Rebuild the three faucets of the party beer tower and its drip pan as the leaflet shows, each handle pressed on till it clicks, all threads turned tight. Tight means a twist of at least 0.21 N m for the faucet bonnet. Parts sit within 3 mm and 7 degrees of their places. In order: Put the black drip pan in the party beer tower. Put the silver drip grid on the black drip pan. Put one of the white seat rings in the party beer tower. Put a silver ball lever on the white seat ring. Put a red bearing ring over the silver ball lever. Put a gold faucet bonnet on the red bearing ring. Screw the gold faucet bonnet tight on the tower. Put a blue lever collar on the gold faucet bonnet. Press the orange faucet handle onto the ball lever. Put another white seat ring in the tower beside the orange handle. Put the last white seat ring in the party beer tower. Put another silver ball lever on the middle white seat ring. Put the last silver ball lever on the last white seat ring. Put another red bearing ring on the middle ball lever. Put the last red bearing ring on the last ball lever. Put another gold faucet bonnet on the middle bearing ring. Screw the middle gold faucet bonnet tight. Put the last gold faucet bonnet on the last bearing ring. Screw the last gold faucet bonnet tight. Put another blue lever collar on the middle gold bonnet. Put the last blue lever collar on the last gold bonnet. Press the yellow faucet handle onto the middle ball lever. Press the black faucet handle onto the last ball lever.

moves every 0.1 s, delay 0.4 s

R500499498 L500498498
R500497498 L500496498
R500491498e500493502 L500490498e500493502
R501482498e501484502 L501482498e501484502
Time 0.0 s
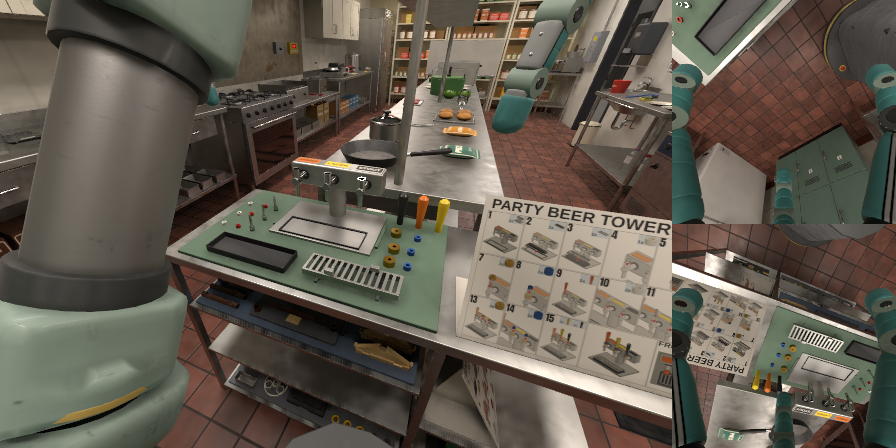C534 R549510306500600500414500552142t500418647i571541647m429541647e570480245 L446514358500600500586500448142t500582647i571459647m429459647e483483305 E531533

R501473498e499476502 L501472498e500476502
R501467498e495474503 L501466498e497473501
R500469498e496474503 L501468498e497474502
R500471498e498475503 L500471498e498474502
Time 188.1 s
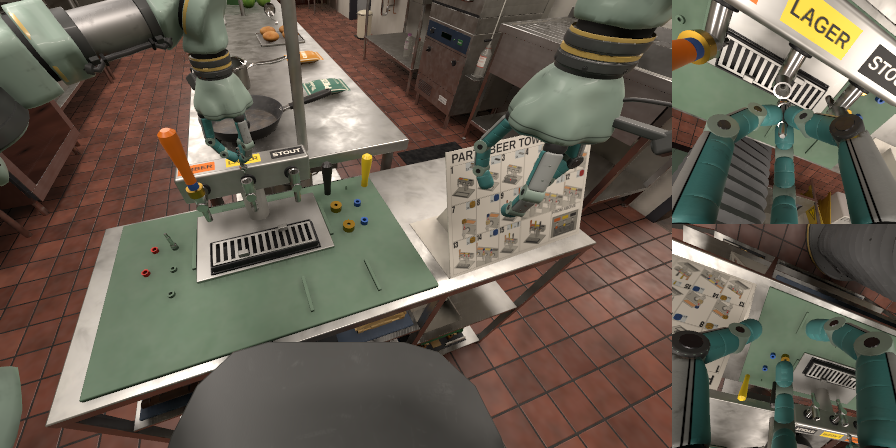C549 R561562318500600500401500483045t500469646i526516646m474515646e622512284 L456580367500600500521500598004t500509646i509495646m491495646e410529313 E500548

L500501499
L499504498
L499508498500501500500
L499512499
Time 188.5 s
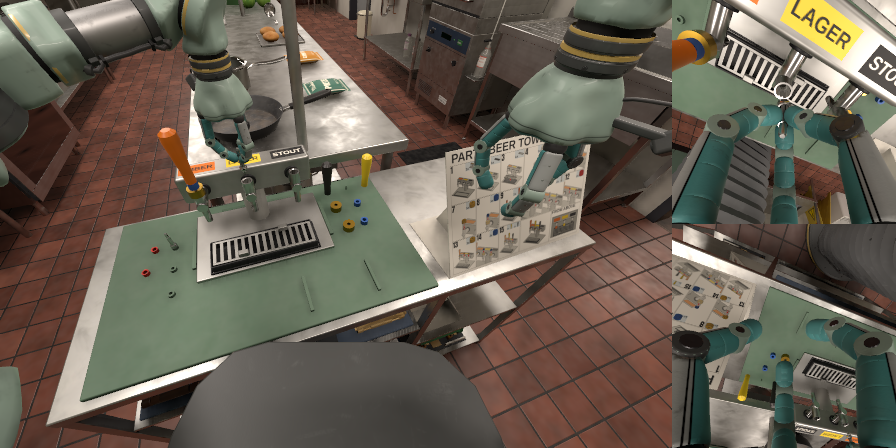C549 R561562318500600500401500483045t500469646i526516646m474515646e622512284 L455580367500600500521500598004t500509646i509495646m491495646e410529313 E500548

L500515499
L500517499
L500516499
L500514499
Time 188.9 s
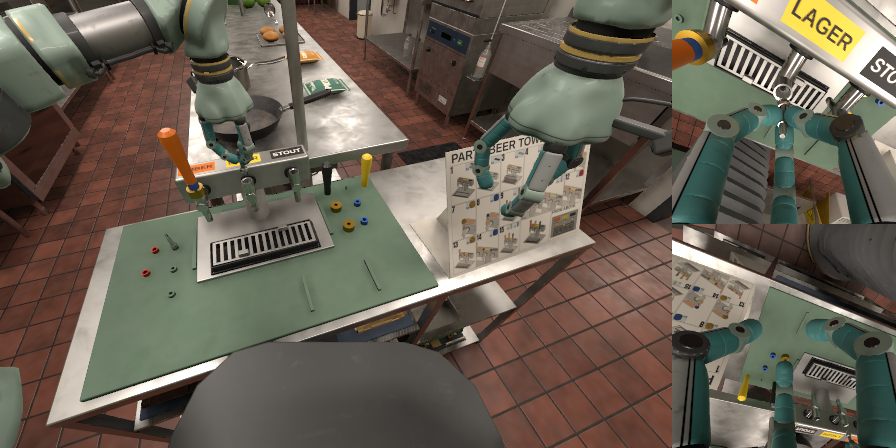C549 R561562318500600500401500483045t500469646i526516646m474515646e622512284 L455582367500600500521500598004t500509646i509495646m491495646e410530313 E500548

L500511498
L500508498
L500504499
hold
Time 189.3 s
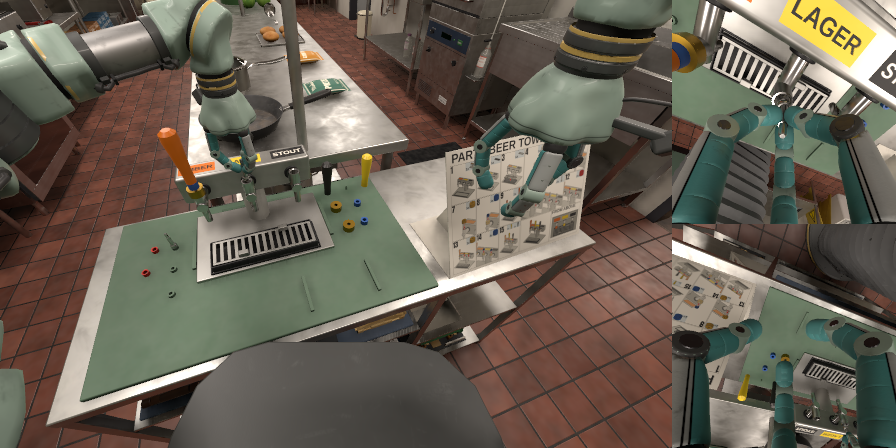C549 R561562318500600500401500483045t500469646i526516646m474515646e622512284 L456587367500600500521500598004t500509646i509495646m491495646e409534314 E500548

hold
L500499498
hold
hold
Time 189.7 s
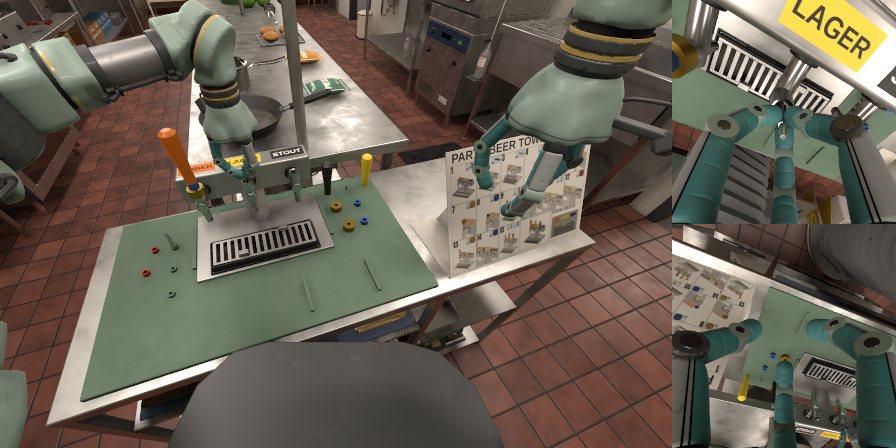C549 R561562318500600500401500483045t500469646i526516646m474515646e622512284 L456591367500600500521500598004t500509646i509495646m491495646e409536314 E500548

L499499499500499500500t500496498i495503497m505502497
L499499499500498500500t500500501i499500500m501500500
L500499499500497500500t500502500i501499500m499499500
L500499498500497500500t500503500i502499500m498499500
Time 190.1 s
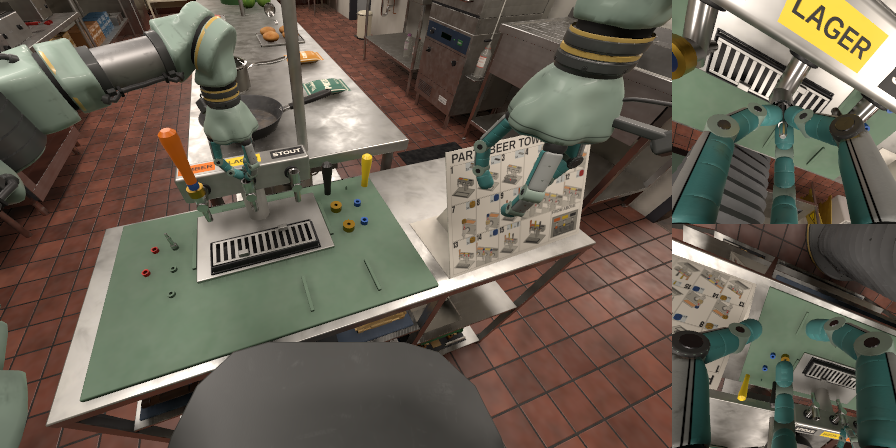C549 R561562318500600500401500483045t500469646i526516646m474515646e622512284 L456591367500600500521500598004t500509646i509495646m491495646e409536314 E500548

L500500498500497500500t500504499i503498500m497498500
L500498498t500508500i507496500m493496500
L499490499
L499479497t500506500
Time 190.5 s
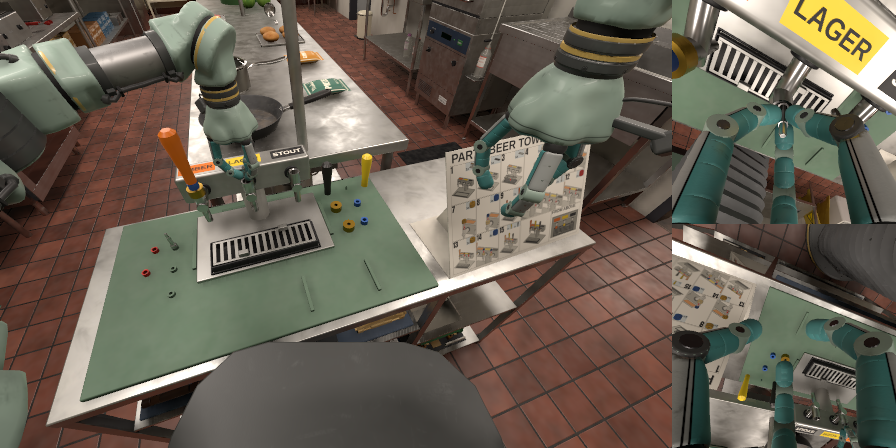C549 R561562318500600500401500483045t500469646i526516646m474515646e622512284 L455591367500600500519500598006t500510647i510494646m490494646e409536314 E500548

L497467488t500503500
L493461475
L486468459
L479480448
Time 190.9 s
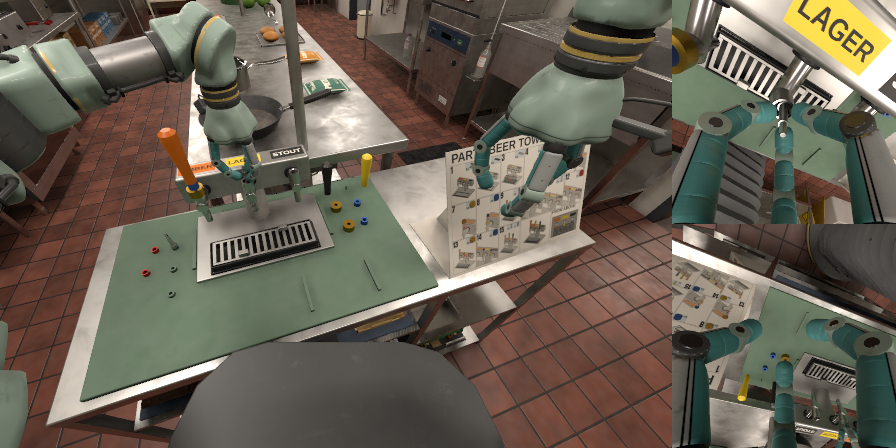C549 R561562318500600500401500483045t500469646i526516646m474515646e622512284 L456591367500600500517500599019t500517646i515491646m485491646e409536314 E500548

L471494443500501500500
L465502444
L458512451
L453520461
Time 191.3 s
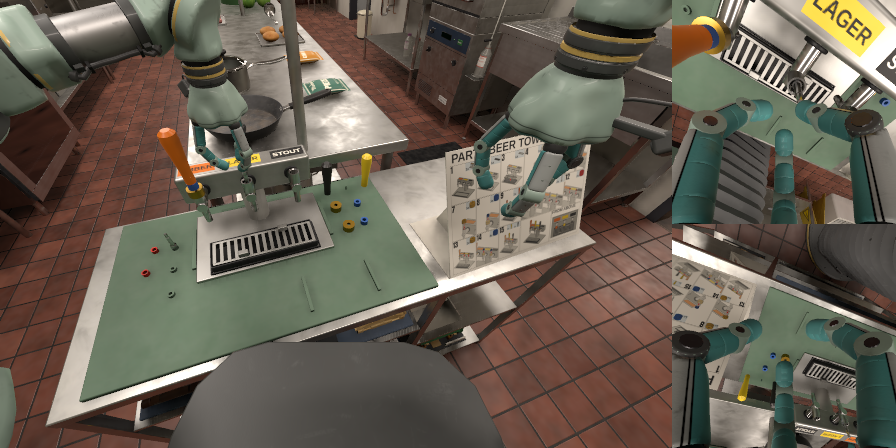C549 R561562318500600500401500483045t500469646i526516646m474515646e622512284 L454580360500600500517500599024t500520646i518490646m483490646e405529310 E500548

L449528476
L447533489499501500500
L448537503
L451539513
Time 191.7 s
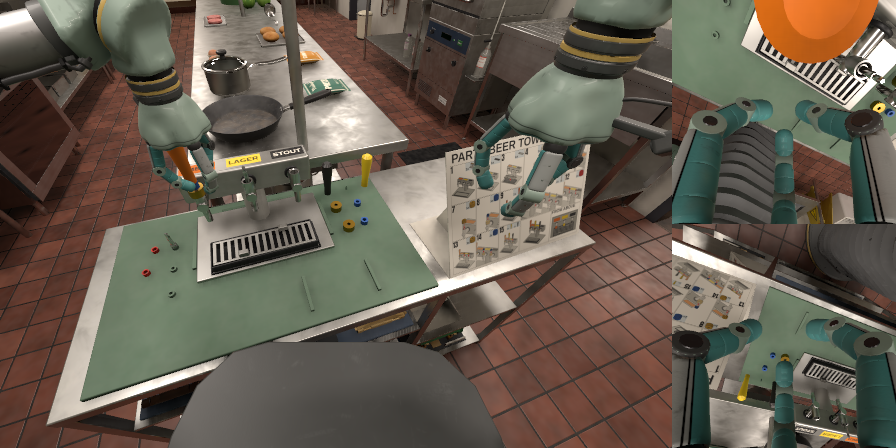C549 R561562318500600500401500483045t500469646i526516646m474515646e622512285 L443579342500600501518499598025t500520646i518490646m483490646e389530298 E500548

L454540522500501500500
L457541527500501500500
L461541531
L464541534
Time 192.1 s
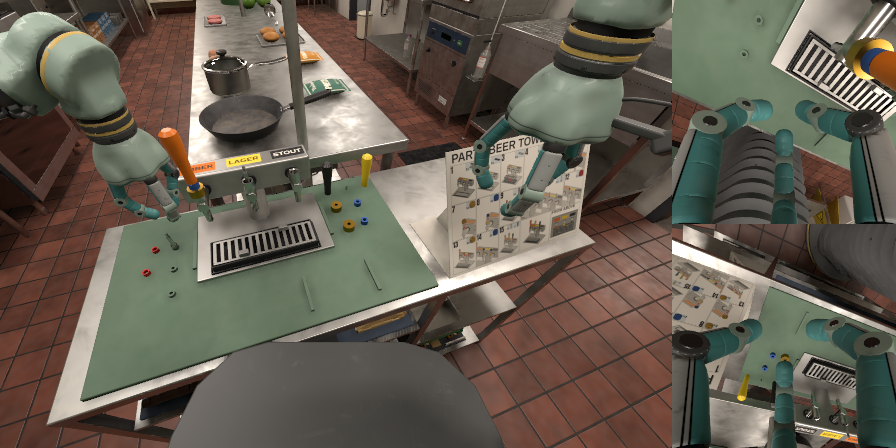C549 R561562318500600500401500483045t500469646i526516646m474515646e622512285 L425590337500600500518500598025t500520646i518490646m483490646e376538286 E500548

L470540534501501501500
L475538530
L485531520
L493523510
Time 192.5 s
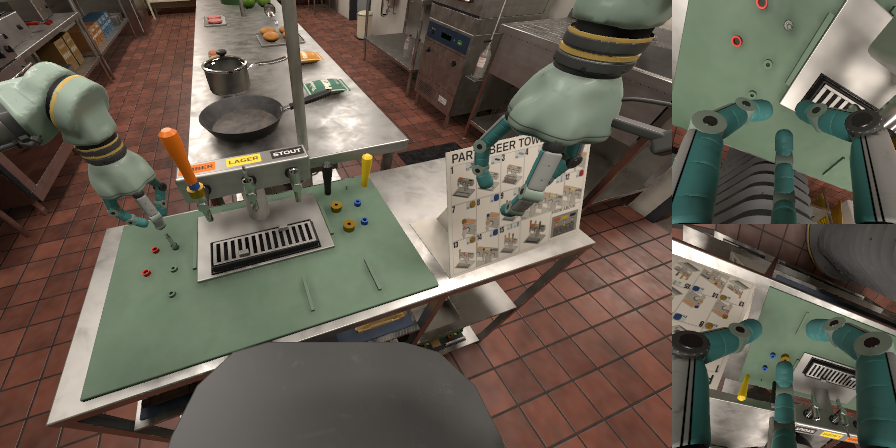C549 R561562318500600500401500483045t500469646i526516646m474515646e622512285 L410605346500600499519501598025t500520646i518490646m483490646e374545285 E500548

L499512503
hold
hold
hold
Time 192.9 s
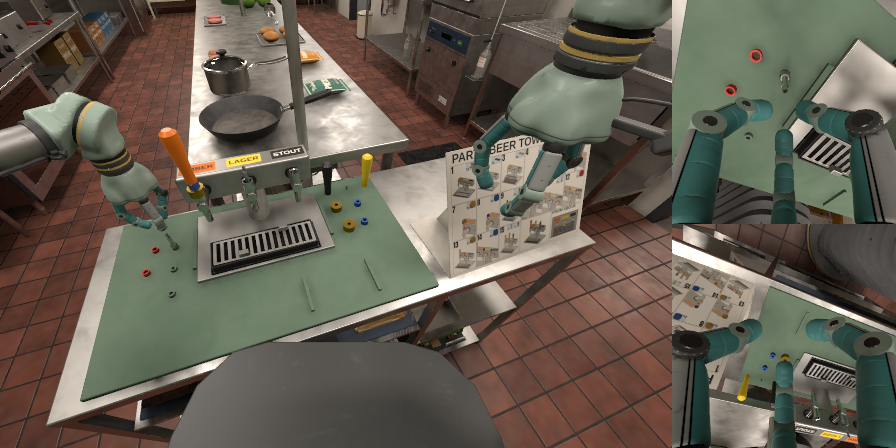C549 R561562318500600500401500483045t500469646i526516646m474515646e622512284 L400619356500600499520501598025t500520646i518490646m483490646e377551290 E500548

hold
L500503498
L500509497
L499516497
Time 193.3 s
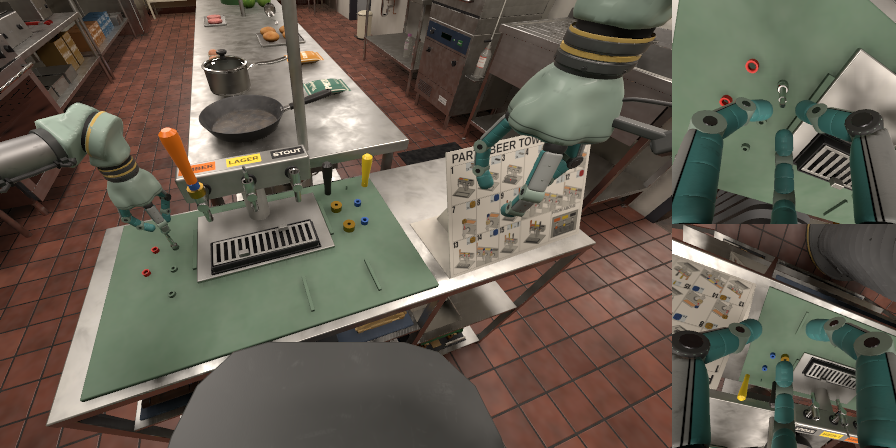C549 R561562318500600500401500483045t500469646i526516646m474515646e622512285 L400622357500600500520500598025t500520646i518490646m483490646e378553291 E500548

L500521498
L500522499
L501521499
L501515499
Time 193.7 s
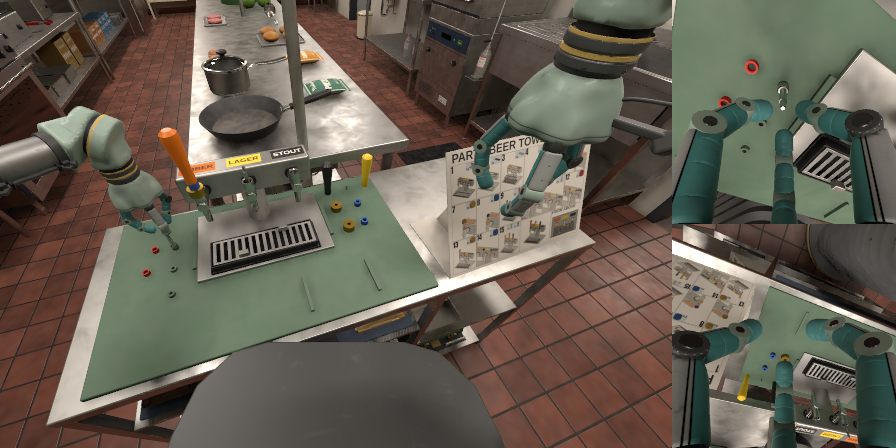C549 R561562318500600500401500483045t500469646i526516646m474515646e622512284 L400624357500600500520500598025t500520646i518490646m483490646e378554290 E500548

L501509499
L501503499
L500501499
hold
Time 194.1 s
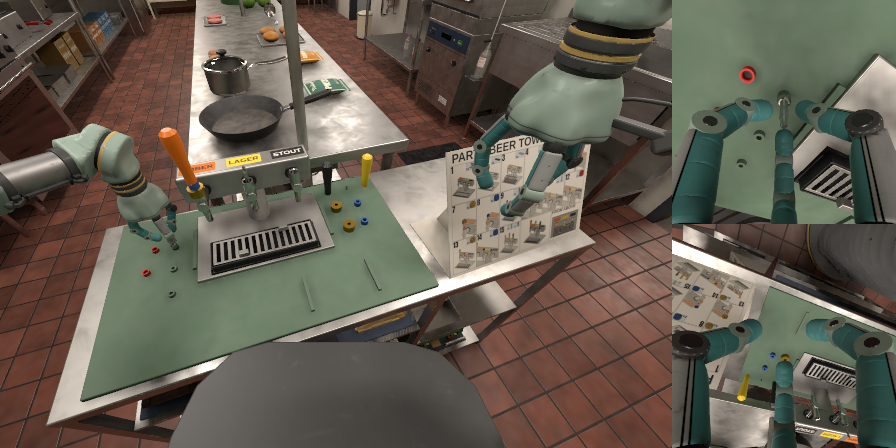C549 R561562318500600500401500483045t500469646i526516646m474515646e622512284 L400632357500600500520500598025t500520646i518490646m483490646e378557291 E500548

hold
hold
Lt500497500i497502500m503501500
L501498499500499500500t500496500i496502500
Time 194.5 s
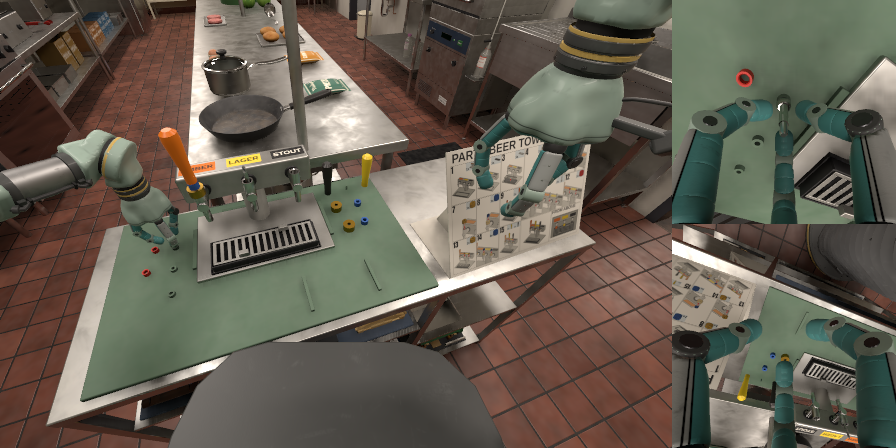C549 R561562318500600500401500483045t500469646i526516646m474515646e622512285 L400634357500600500520500598025t500520646i518490646m483490646e378559291 E500548

L501498499500498500500m503502500
L501498499500497500500t500496500i496502500m503502500
L501498499500497500500t500496500i496502500m503502500
L500499499500497500500i496502500m503502500
L500499499500497500500t500496500i496502500m503502500
L500497499500497500500t500496500i496502500m503502500
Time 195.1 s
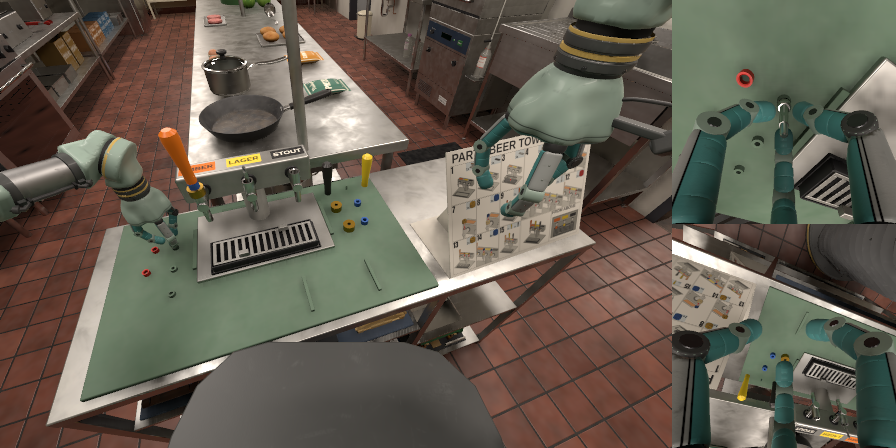C549 R561562318500600500401500483045t500469646i526516646m474515646e622512284 L400634357500600500519500598018t500517646i515492646m485491646e378559291 E500548

L501489499i496503500m504502500
L502478497t500496500i496503500
L506462489t500499499i497502498m502501499
L511451479500501500500t500495497i493504495m506503496
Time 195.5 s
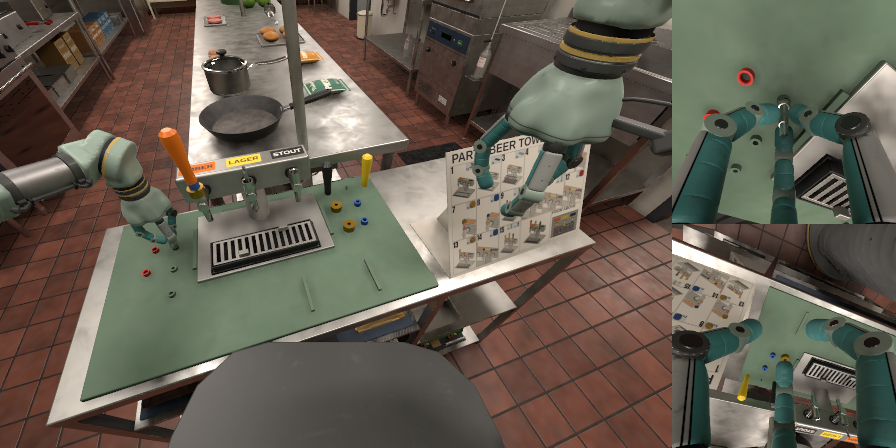C549 R561562318500600500401500483045t500469646i526516646m474515646e622512284 L399634357500600500516500599010t500513646i511494647m488493646e378559291 E500548

L518445470t500493495i489506492m510506493
L525446466t500492496m510506494
L531448466500501500500
L535449468
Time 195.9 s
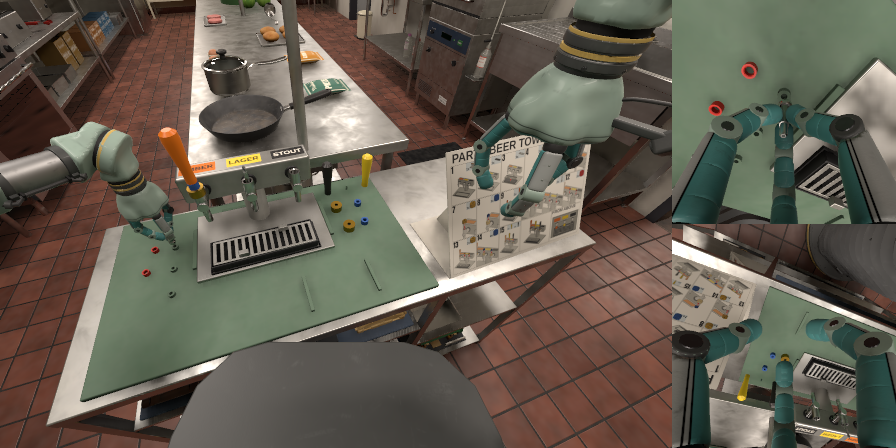C549 R561562318500600500401500483045t500469646i526516646m474515646e623512284 L400628356500600500514500599006t500511647i509495648m489494647e378556290 E500548

L540450472
L543451476499501500500i491505495e509474508
L548452483
L551455490499502500500
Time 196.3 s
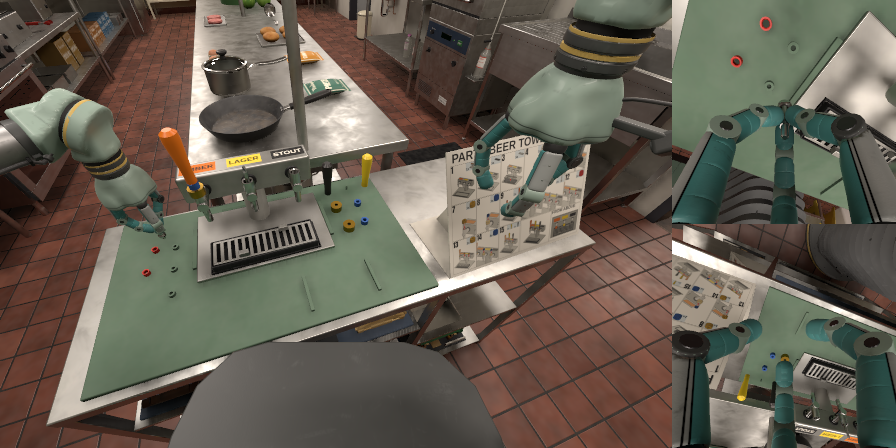C549 R561561318500600500401500483045t500469646i526516646m474515646e623512285 L407610346500600501515499599004t500510646i508495646m490495646e373548284 E500548

L555458499
L556462507
L558467516
L557472523500501499500
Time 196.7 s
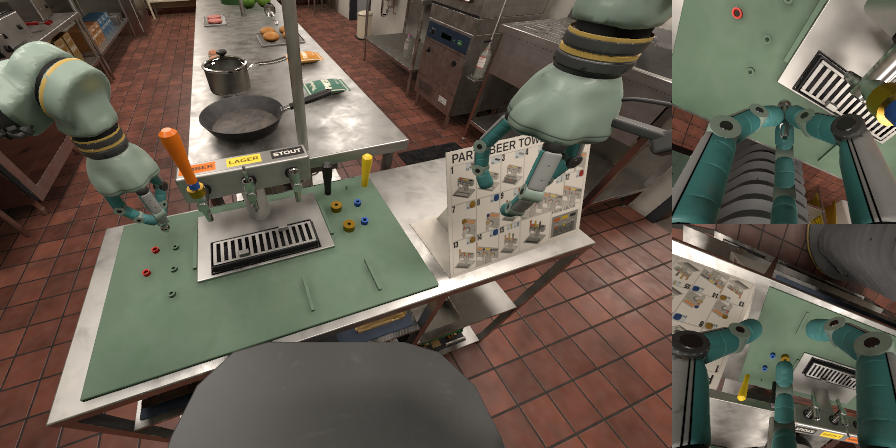C549 R561562318500600500401500483045t500469646i526516646m474515646e622512285 L421594338499600501516499599004t500510646i508495646m490495646e375540285 E500548

L557478530
L555482535
L553488539500501500500
L550492543
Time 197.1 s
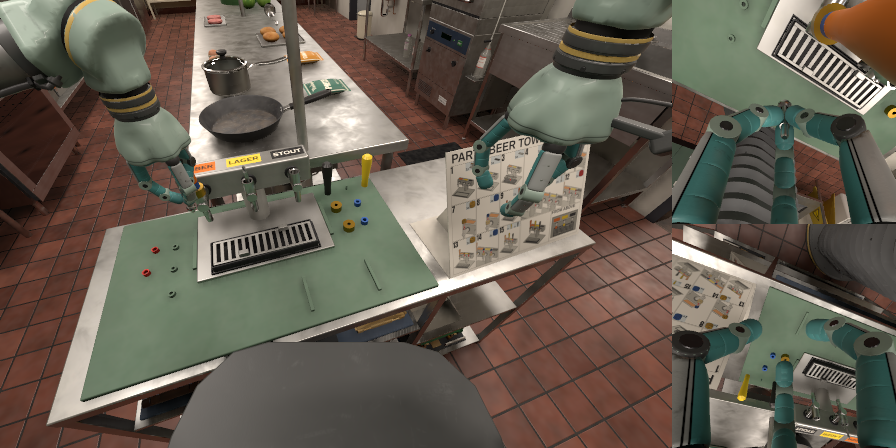C549 R561562318500600500401500483045t500469646i526516646m474515646e622512285 L440581340499600500517500598004t500510646i508495646m490495646e386531296 E500548

L547498546500502500500
L544502548
L539508547
L533513542
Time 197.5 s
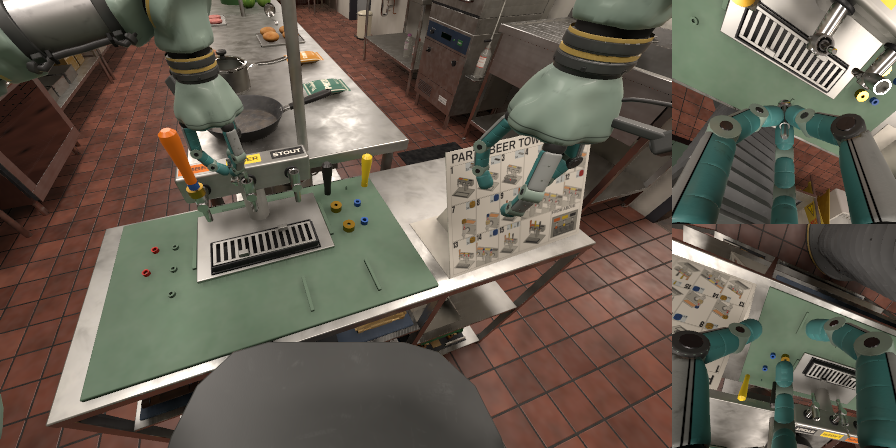C549 R561562318500600500401500483045t500469646i526516646m474515646e622512285 L459574351500600500518500598004t500510646i508495646m490495646e404526308 E500548

L521516528502501500500
L509516514
L500511503
L498505499
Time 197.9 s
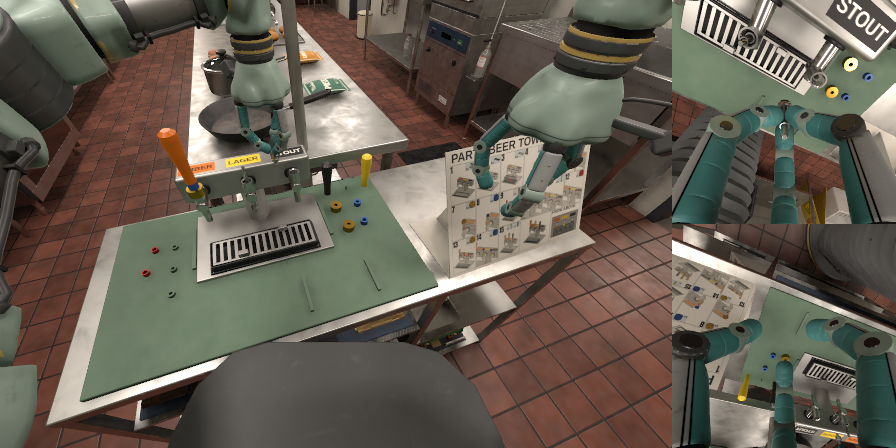C549 R561562318500600500401500483045t500469646i526516646m474515646e622512284 L475575368500600498520502598004t500510646i508495646m490495646e426525318 E500548

hold
hold
hold
hold
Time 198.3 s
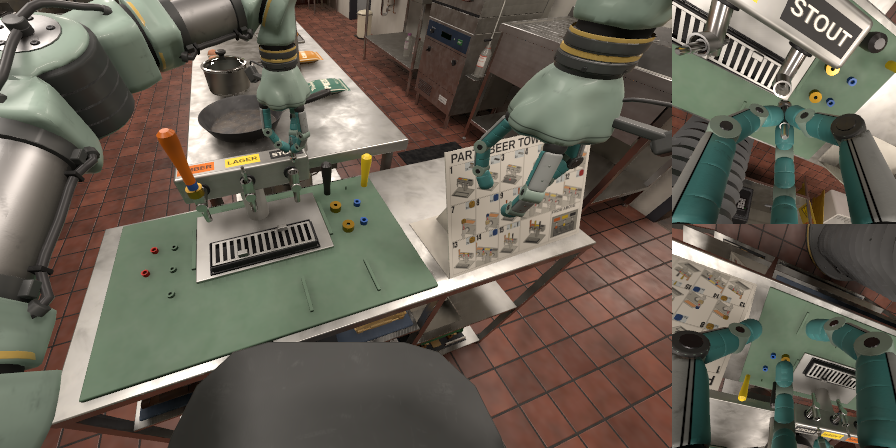C549 R561562318500600500401500483045t500469646i526516646m474515646e622512284 L480580375500600500521500598004t500510646i508495646m490495646e435529321 E500548

hold
L497499498
L496499497
hold
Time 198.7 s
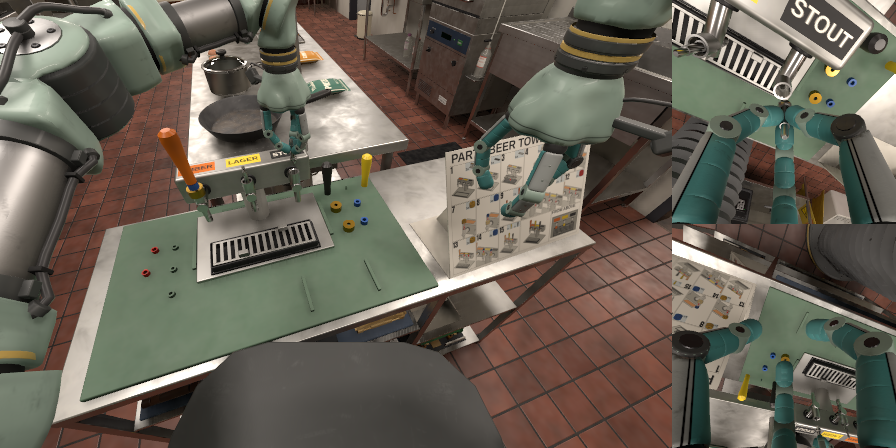C549 R561562318500600500401500483045t500469646i526516646m474515646e622512284 L481581375500600500521500598004t500510646i508495646m490495646e435529321 E500548

L498499498
hold
hold
L499502499
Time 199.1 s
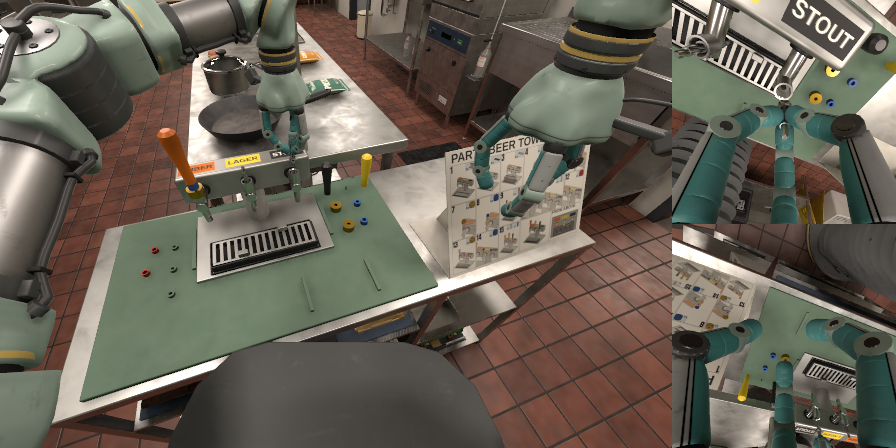C549 R561562318500600500401500483045t500469646i526516646m474515646e622512284 L480581375500600500521500598004t500510646i508495646m490495646e435529321 E500548

L498506499
L498511499
L498514499
L499516499
L499516498i492506495
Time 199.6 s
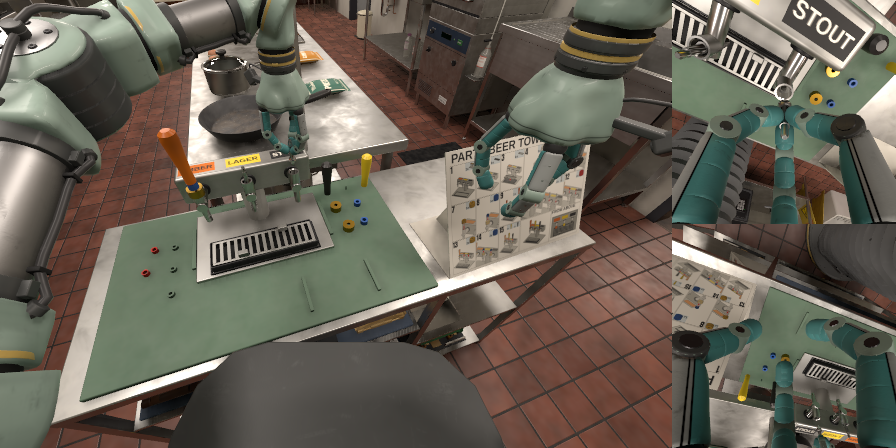C549 R561562318500600500401500483045t500469646i526516646m474515646e622512284 L480581375500600500521500598004t500510646i508495646m490495646e434529321 E500548

L499515498
L499513498
L499510498
L499507498
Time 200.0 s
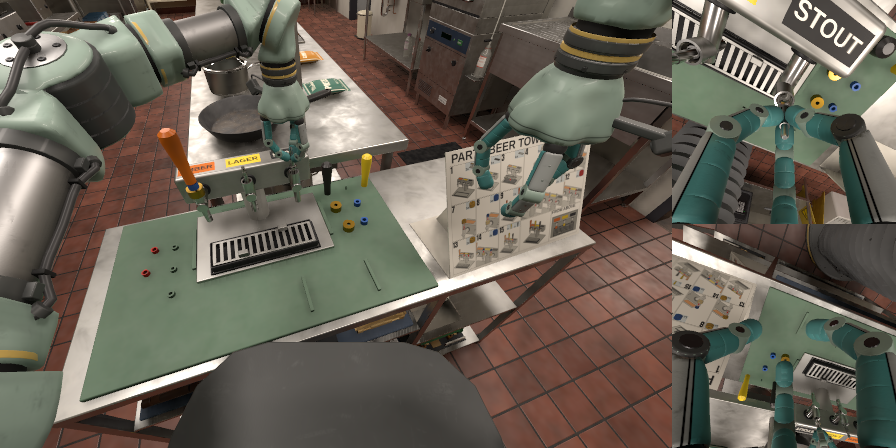C549 R561562318500600500401500483045t500469646i526516646m474515646e622512284 L480586375500600500521500598004t500510646i508495646m490495646e434532321 E500548

hold
L499500499
hold
hold
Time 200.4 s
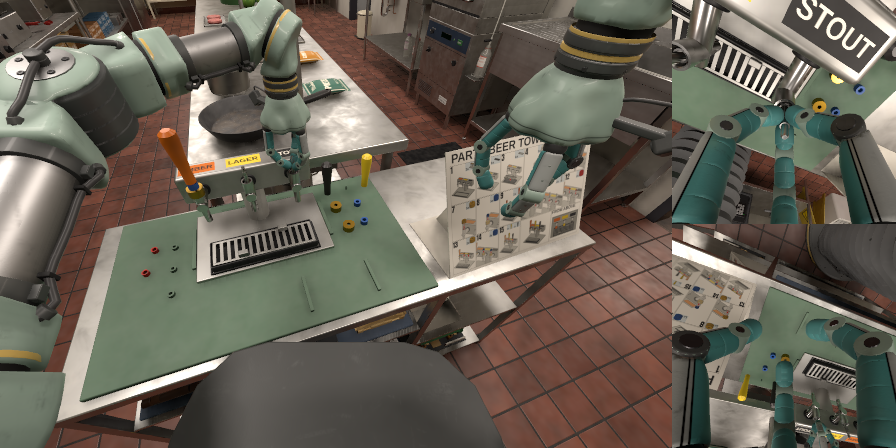C549 R561562318500600500401500483045t500469646i526516646m474515646e622512284 L480591375500600500521500598004t500510646i508496646m490495646e433535322 E500548

hold
L499499499500499500500t500496498i496503497m505502497
L499499499500498500500t500501500i499500500m501500500
L499499499500497500500t500502500i501499500m499499500
L499499498500497500500t500503500i502499500m497499500
L499500498500497500500t500504500i503498500m496498500
L499498498t500508500i509495500m492496500
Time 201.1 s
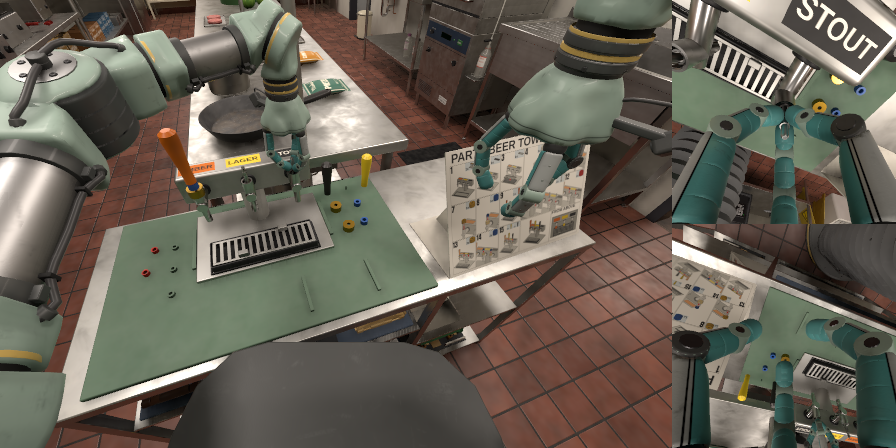C549 R561562318500600500401500483045t500469646i526516646m474515646e622512284 L480592375500600500521500598004t500510646i508496646m490495646e433536322 E500548

L499489499t500508500i509495500
L497477497
L491465488t500503501m498498501
L482459476
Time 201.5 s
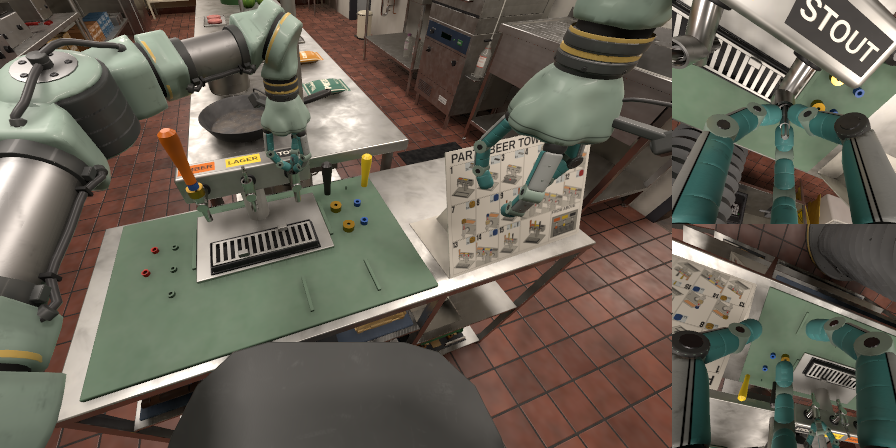C549 R561562318500600500401500483045t500469646i526516646m474515646e622512284 L480592375500600500517500598010t500513646i510494646m488493646e433536322 E500548

L470464463
L460474453
L452487448500501500500
L448494448
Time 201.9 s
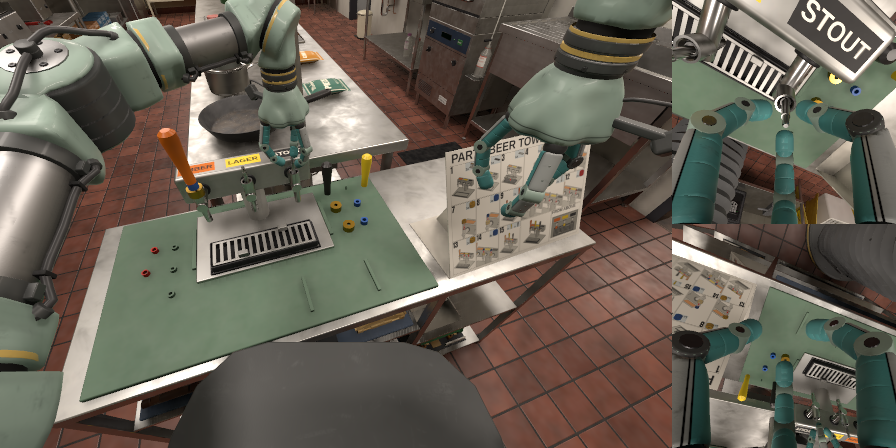C549 R561562318500600500401500483045t500469646i526516646m474515646e622512284 L479586374500600500516500599026t500521646i518490646m481490646e432532321 E500548

L446501451e439507468
L445506454499501500500e442512466
L443512458
L442517462
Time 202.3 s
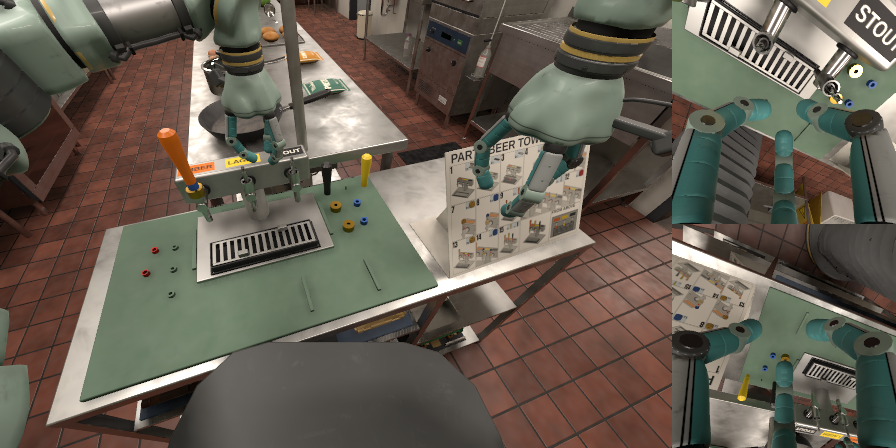C549 R561562318500600500401500483045t500469646i526516646m474515646e622512284 L467576361500600501517499599027t500522647i519489646m481489647e415526314 E500548

L440522467
L440527472499501500500
L441532477
L443537482
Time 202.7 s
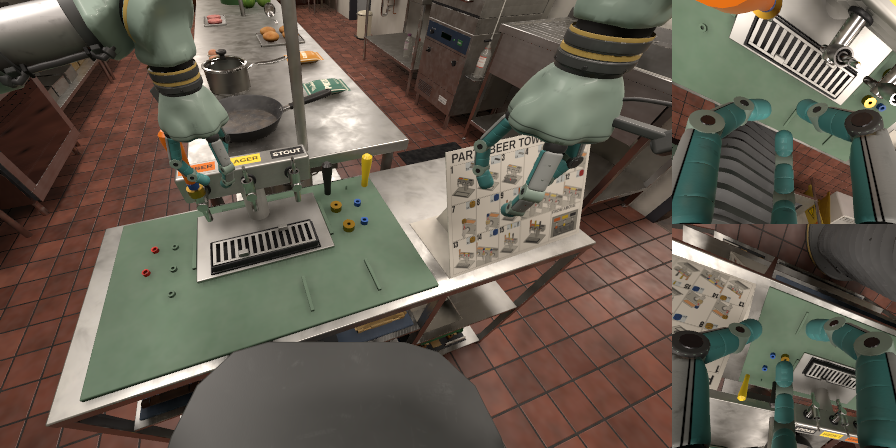C549 R561562318500600500401500483045t500469646i526516646m474515646e622512284 L449578345500600501518499598027t500522647i519489646m481489647e394528302 E500548

L444541488
L446544493500501500500
L448547498
L451549502
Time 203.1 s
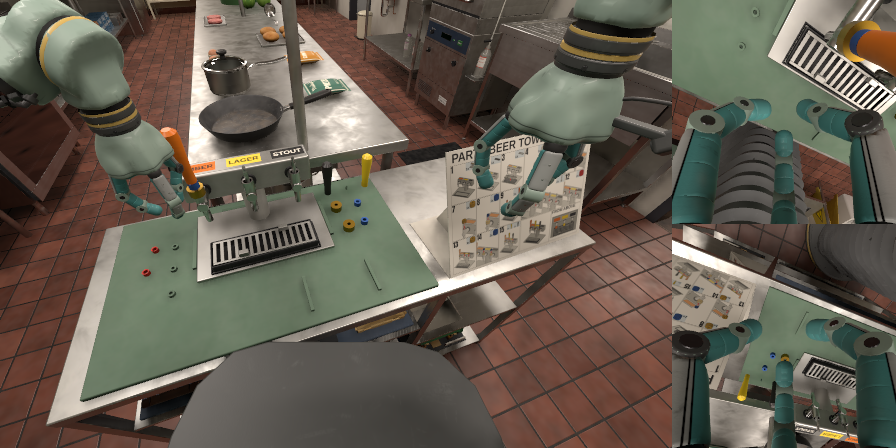C549 R561561318500600500401500483045t500469646i526516646m474515646e622512285 L428587335500600500519500598027t500522647i519489646m481489647e377536287 E500548

L454552507
L457553510500501501500
L463553512
L470550512
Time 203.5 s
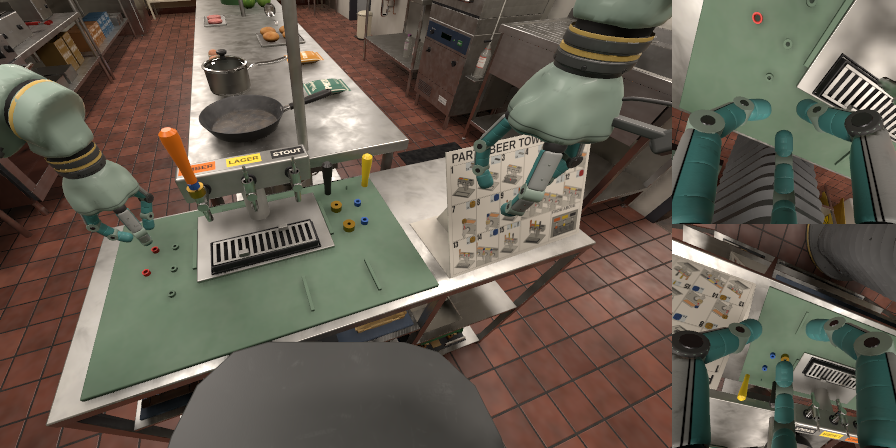C549 R561561318500600500401500483045t500469646i526516646m474515646e622512285 L410602332501600500519500598027t500522647i519489646m481489647e369545275 E500548

L481540509
L491527505
L498514501
L501505499501500500500
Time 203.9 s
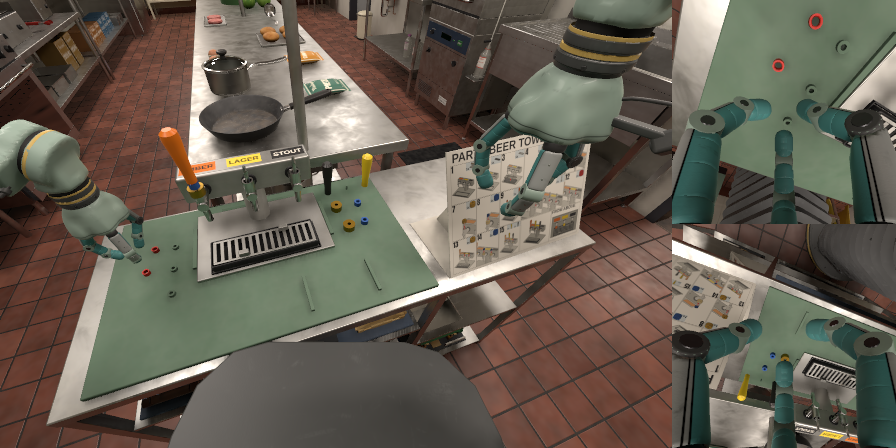C549 R561561318500600500401500483045t500469646i526516646m474515646e623512285 L394620336500600499520501598027t500522647i519489646m481489647e367552272 E500548

hold
L501498499
hold
hold
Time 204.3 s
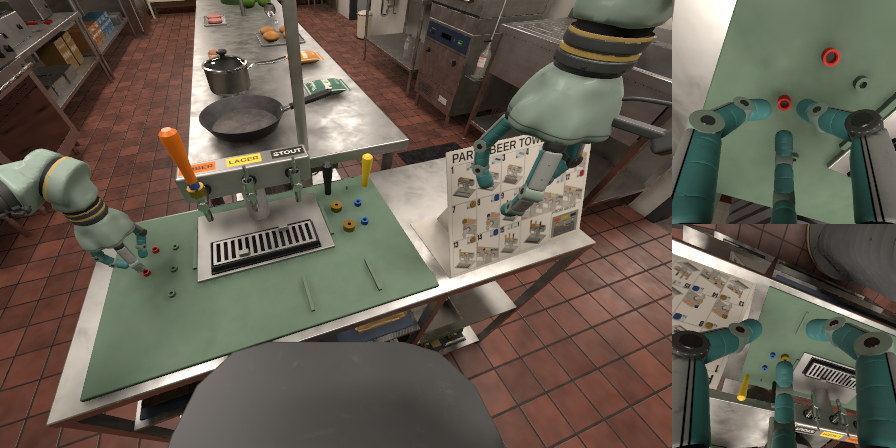C549 R561561318500600500401500483045t500469646i526516646m474515646e623512285 L389632338500600499521501598027t500522647i519489646m481489647e367556273 E500548

hold
L502498499
L502497500
hold
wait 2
